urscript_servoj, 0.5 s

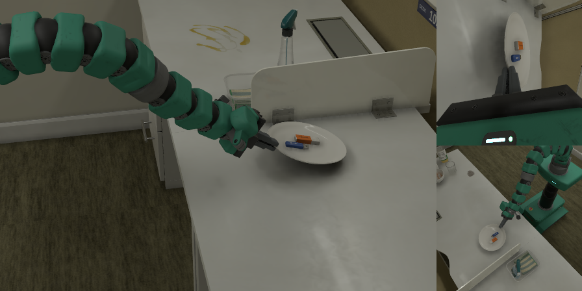R joints -28 16 20 22 4 -6 58, 796 142 817, 80 17 -58, 58 7 81, 3. Torso joints 223. Camera 412 -1274 1778, 15 82 -55, 98 -18 -1
servoj([-0.4824, 0.2860, 0.3577, 0.3925, 0.0772, -0.1031, 1.0126])
rq_move(248)
set_torso([0.223])

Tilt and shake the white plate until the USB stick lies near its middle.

servoj([-0.5544, 0.2994, 0.4725, 0.4127, -0.2047, -0.1945, 1.0781])
rq_move(255)
